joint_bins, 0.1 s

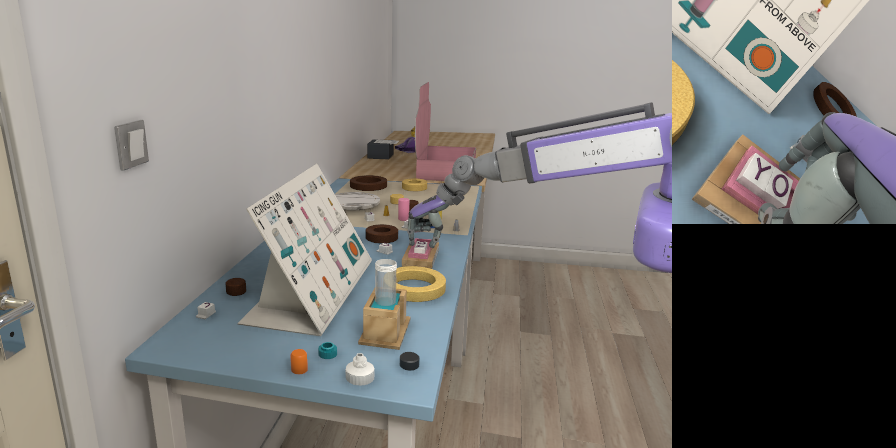R joints 13 74 51 23 -41 -38, 654 -82 54, 1 -1 -100, 98 20 1, 18, tips 15 21 122, 15 74 123, 7 34 80, -8 30 71, -18 31 64. Torso joints 704. Base. Camera 137 1299 597, 47 -83 -32, -87 -49 -2

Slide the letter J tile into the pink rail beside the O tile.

125 131 125 122 127 135 45 128 128 128 128 128 128 128 129 129 128 128 129 128 129 129 128 128 128 128
